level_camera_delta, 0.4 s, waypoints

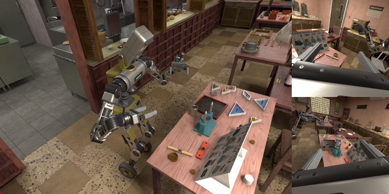R -19 611 694, 86 7 50, 48 -40 -78, 110. L 207 623 1108, -15 7 -99, -99 -1 15, 110. Base. Camera 1009, -4 60 80, 100 6 0

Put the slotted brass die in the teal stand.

R497500499500500500500 L498499500500500500500 B459503408
